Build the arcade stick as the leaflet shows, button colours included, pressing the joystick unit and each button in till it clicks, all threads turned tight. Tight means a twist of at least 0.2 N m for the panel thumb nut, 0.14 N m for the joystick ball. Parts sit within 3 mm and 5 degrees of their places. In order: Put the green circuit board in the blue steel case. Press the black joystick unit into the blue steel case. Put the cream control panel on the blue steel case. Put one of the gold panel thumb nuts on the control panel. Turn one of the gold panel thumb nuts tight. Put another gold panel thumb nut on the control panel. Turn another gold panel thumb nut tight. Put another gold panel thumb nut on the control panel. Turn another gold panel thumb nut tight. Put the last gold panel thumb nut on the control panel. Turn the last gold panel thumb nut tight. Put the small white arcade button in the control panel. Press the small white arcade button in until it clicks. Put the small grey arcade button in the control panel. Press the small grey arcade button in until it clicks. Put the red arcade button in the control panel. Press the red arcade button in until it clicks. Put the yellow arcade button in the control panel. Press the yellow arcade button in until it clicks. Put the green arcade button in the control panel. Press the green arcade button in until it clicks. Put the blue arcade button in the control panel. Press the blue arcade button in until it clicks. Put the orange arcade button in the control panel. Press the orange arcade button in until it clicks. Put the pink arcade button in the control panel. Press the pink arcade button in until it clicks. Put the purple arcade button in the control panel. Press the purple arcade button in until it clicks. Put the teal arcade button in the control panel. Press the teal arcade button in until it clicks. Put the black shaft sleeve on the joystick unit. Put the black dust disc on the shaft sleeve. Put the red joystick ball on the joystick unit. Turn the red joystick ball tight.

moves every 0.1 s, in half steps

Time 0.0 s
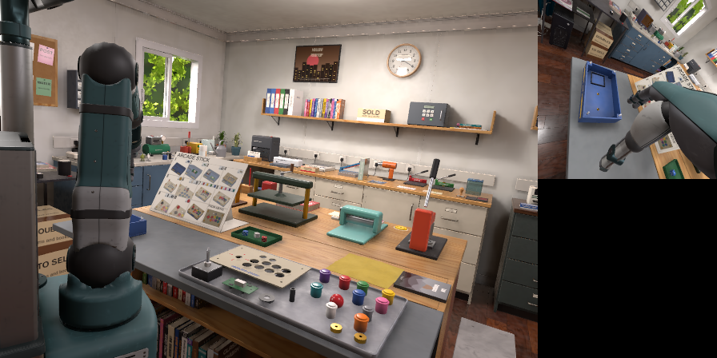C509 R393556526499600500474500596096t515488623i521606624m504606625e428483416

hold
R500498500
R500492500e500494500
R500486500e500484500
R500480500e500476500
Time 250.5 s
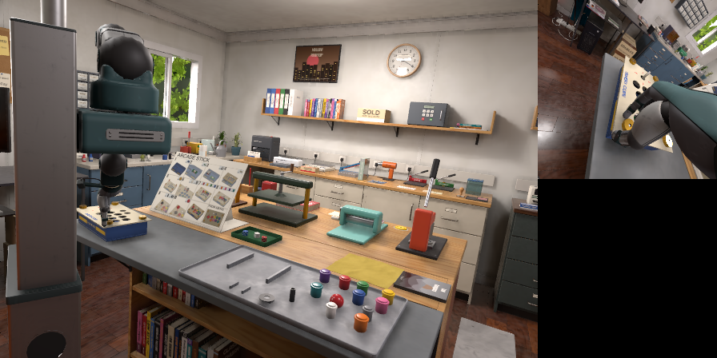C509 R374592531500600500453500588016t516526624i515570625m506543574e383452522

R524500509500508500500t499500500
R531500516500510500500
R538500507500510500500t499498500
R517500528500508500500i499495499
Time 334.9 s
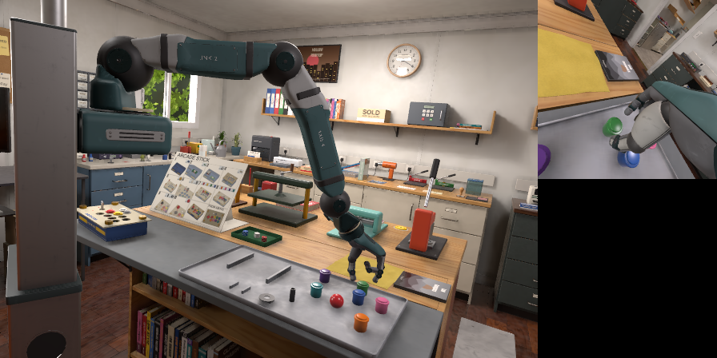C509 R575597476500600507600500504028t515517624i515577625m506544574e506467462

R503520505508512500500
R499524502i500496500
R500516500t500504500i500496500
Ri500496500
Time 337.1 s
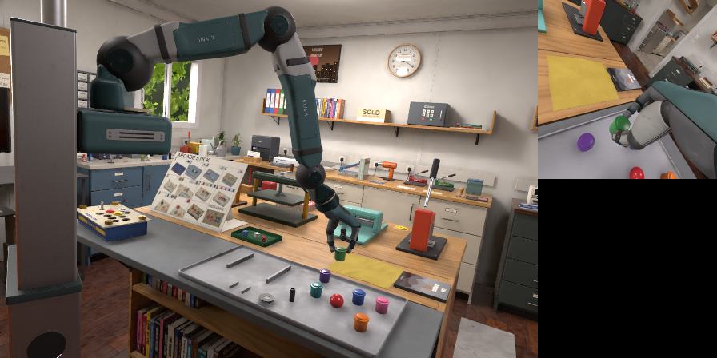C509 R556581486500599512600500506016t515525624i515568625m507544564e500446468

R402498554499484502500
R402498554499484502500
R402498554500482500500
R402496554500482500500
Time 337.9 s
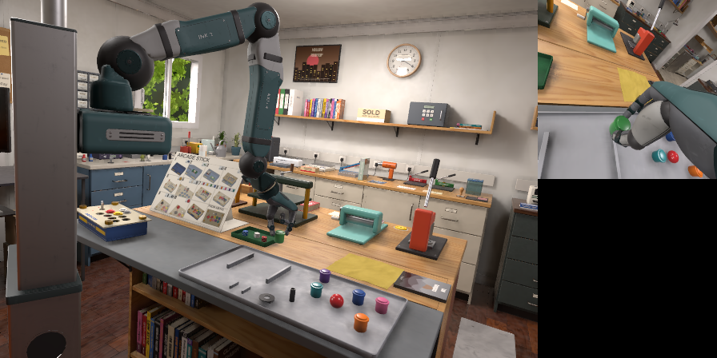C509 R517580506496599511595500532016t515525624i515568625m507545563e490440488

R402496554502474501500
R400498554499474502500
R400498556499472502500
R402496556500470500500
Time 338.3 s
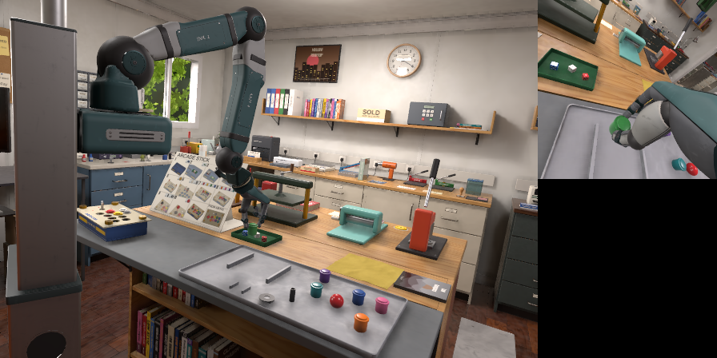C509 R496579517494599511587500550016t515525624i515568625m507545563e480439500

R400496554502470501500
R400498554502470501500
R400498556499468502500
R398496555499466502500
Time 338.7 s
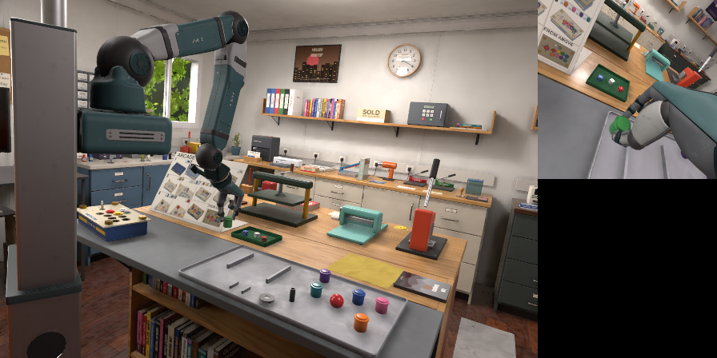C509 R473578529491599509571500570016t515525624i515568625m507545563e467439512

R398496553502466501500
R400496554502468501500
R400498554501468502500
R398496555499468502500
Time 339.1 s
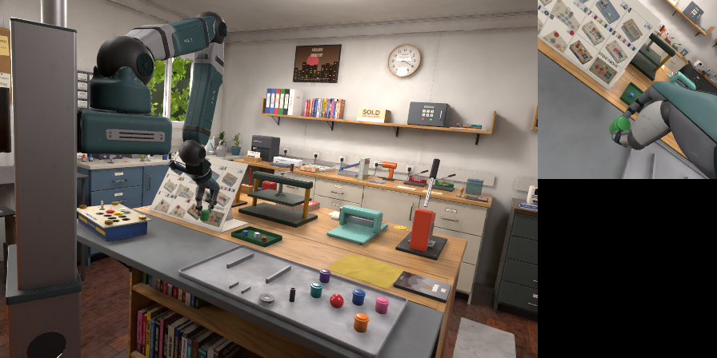C509 R452578540489599506552500586016t515525624i515568625m507545563e450439521

R396496554500468500500
R397496551502468501500
R396496548502470501500
R393496543499470502500
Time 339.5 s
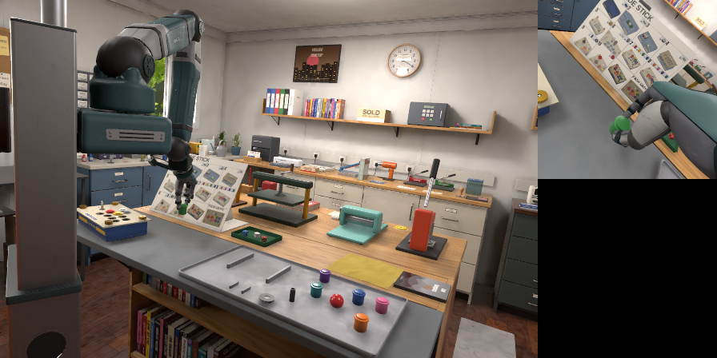C509 R431577550488599504530500595016t515525624i515568625m507545563e433437525

R393496537499470502500
R390494532502470501500
R388494527502472501500
R387496521499472502500
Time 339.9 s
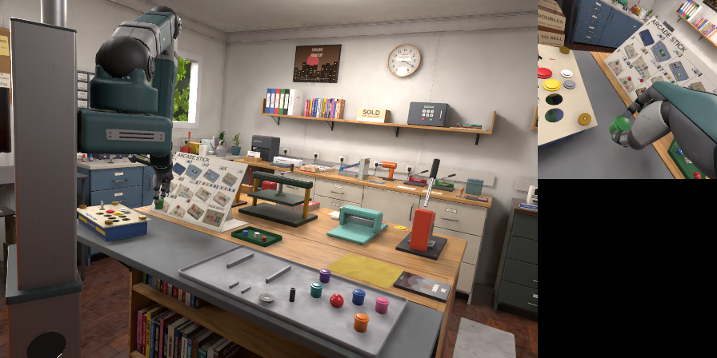C509 R411576556488599502511500599016t515525624i515568625m507545563e416436525

R388496519499474502500
R393498514500474500500
R401504510502476501500
R419516507501482502500
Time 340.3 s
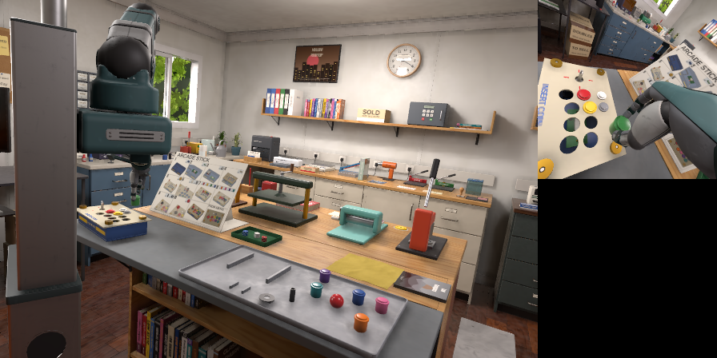C509 R386576560488599499489500599016t515525624i515568625m507545563e402437523

R440528505499488502500
R463538504t500511498
R483540501
R494524498500498500500
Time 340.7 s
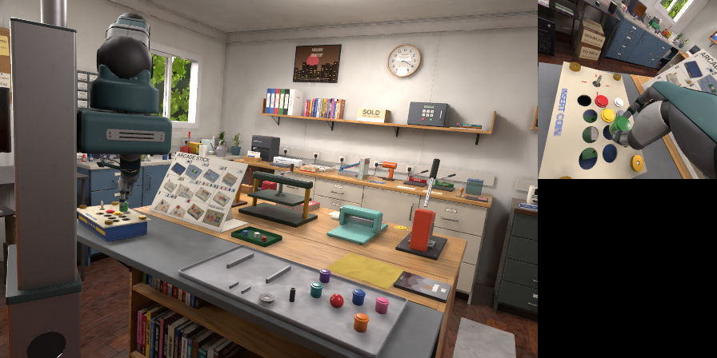C509 R377584561487599498484500599016t515525624i515567625m507545563e396444525

R498508499
R498500499502500501500
hold
hold
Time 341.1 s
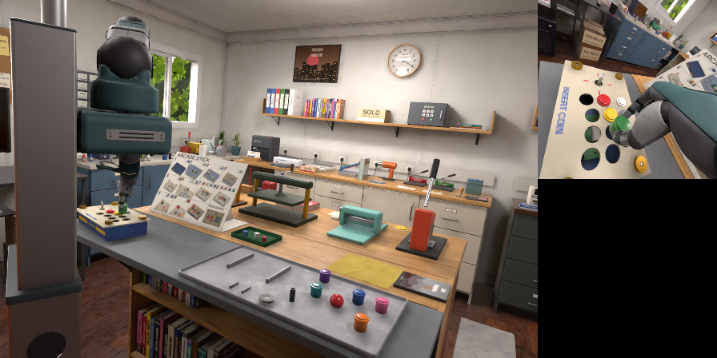C509 R377585561487599498483500599016t515525625i515567625m507545563e395445525

R502504499
R502510499
R500514500
R500514500
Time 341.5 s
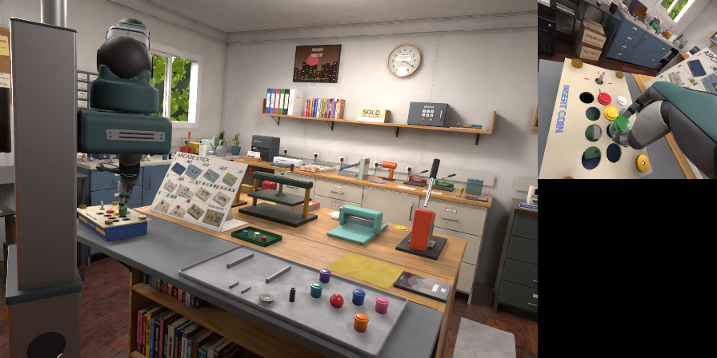C509 R377586561487599498483499599016t515525625i515567625m507545563e395447526

R500514500
R501514498
hold
R500502500
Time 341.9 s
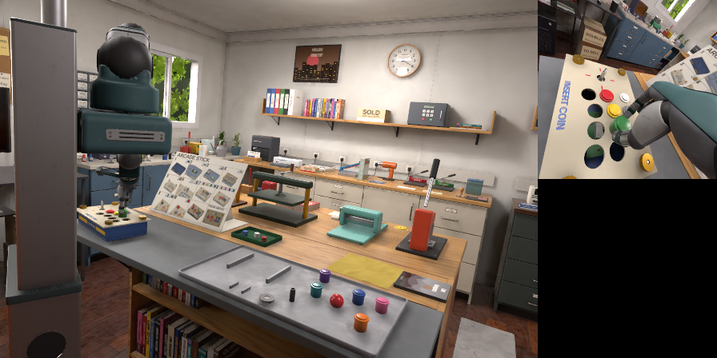C509 R377589561487599498483500599016t515525625i515567625m507545563e395450527

hold
hold
hold
R500508500t500515496i502486496
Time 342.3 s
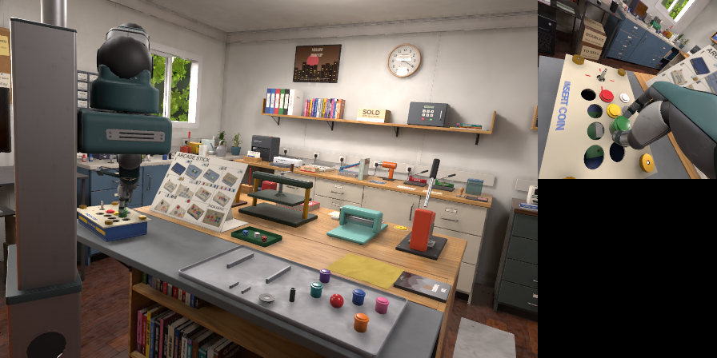C509 R377589561487599498483500599016t515525625i515567625m507545563e395450527

R500514500t502527491i504475491m500500501
R500514500t504539483i507464483
R500512500t503530489i505472489
Rt501510498i502490498m500500499
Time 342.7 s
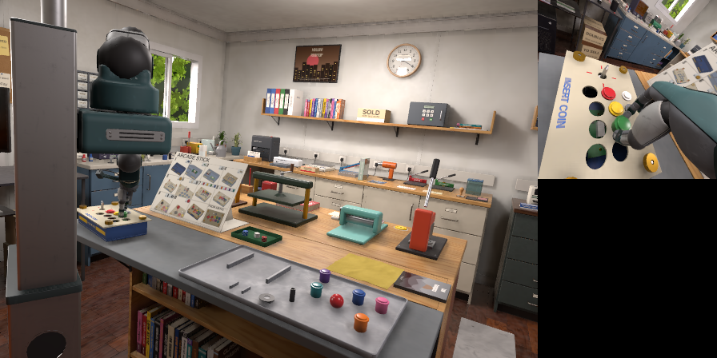C509 R377592561487599498483500599014t515527624i515567625m507545564e395453528

Rt500498500i500501500m500500499
R502500501t500496500i500503500
Rt500495500i500504500
hold
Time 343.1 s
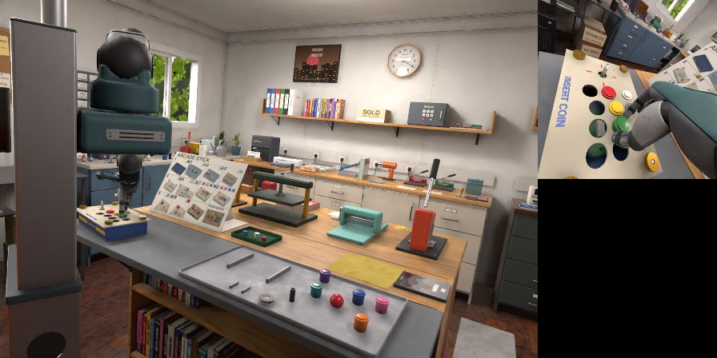C509 R377593561487599498483499599020t515522624i515570625m507545563e395453528

Rm500500502
Ri500501500m500499506
hold
Rm500500506
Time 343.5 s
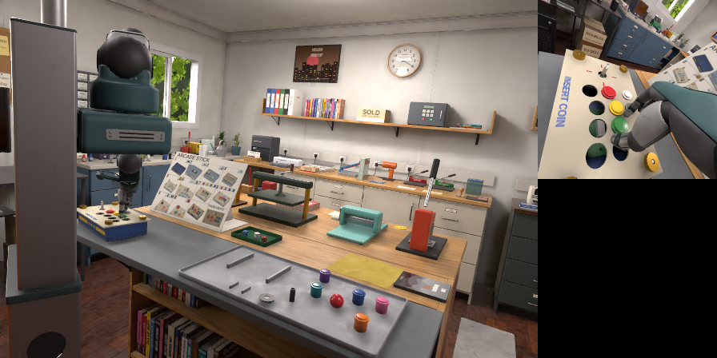C509 R377593561487599498483499599023t515520624i515572625m507544568e395453528

Rm500500506
R501498498
R501496498t500501500i500499500m500500504
R500490500t501509499i501492499m500500501
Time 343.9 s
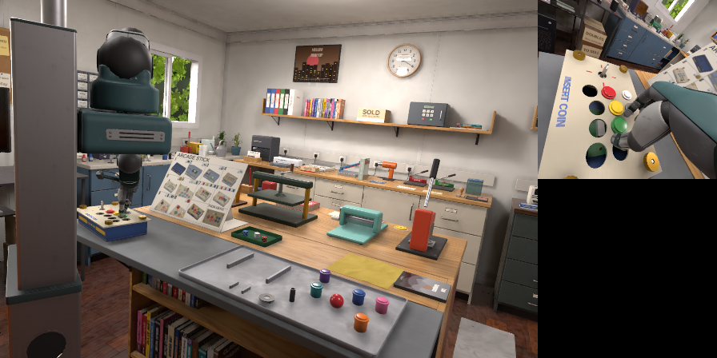C509 R377592561487599498483499599023t515520624i515573625m507544573e395453528

R500488500t500505500i500495500m500500501
R500490500t500504500i500496500
R500492500t501513497i502487497m500500498
R500494500t500503500i500496500m499500500
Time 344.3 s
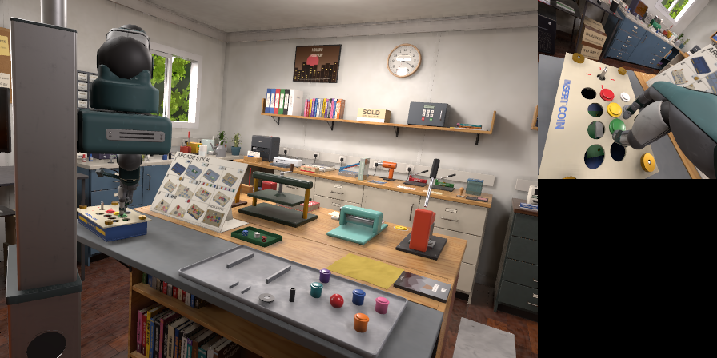C509 R377590561487599498483500599011t515528624i516565625m507544574e395451527

Rt500502501i500497501
R500502500t500499502m500500501
R500506500t500505499i500494499
R500512500t502522493i503478492m500500497
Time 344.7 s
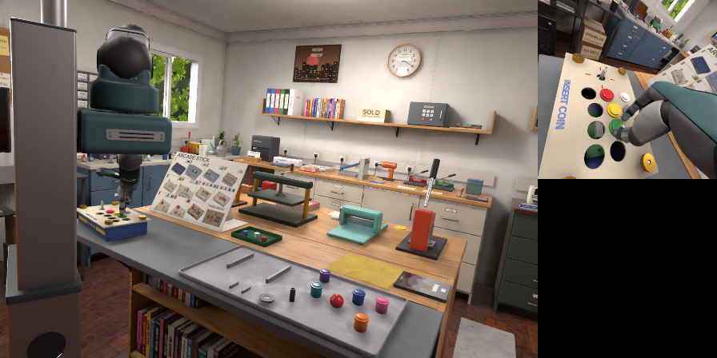C509 R377590561487599498483500599007t515531625i516562626m506543574e395451527

R500516500t500501500i500501500m500500501
R501518498i499507502m500500501
R500522500t499491503
R501524498t499490503i498508502
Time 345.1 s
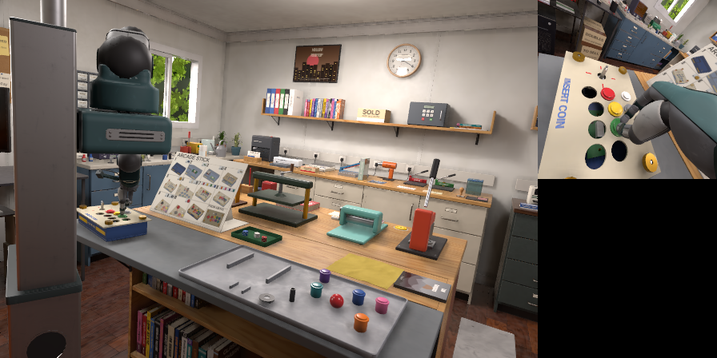C509 R377591561487599499483499599000t516539622i516555624m506544574e395452528

Rt499489503i498509502
Rt499488503i498510502
R501524498t499486503i498510502
R501520498t499485504i500502501
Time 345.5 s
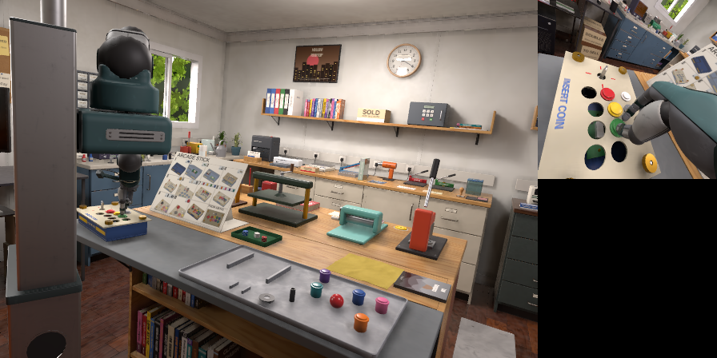C509 R377591561487599499483499599001t516538623i515564626m506544574e395452527

R501502496t499485504i501498500
R504478493t499477503i500503499
R523450492500506500500t500475500i500513499
R549436490500510500500t500490499
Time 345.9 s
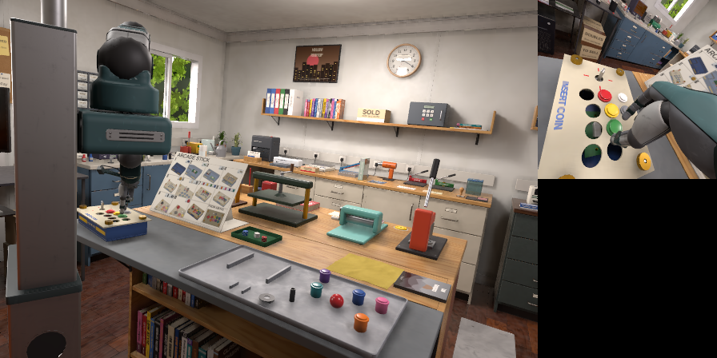C509 R379586561487599498485500599024t515517626i515567625m506544574e397447526

R577458481500516500500t500499498
R598486479500522500500t500504499
R607502478500526500500t500503499
R610504474500528500500
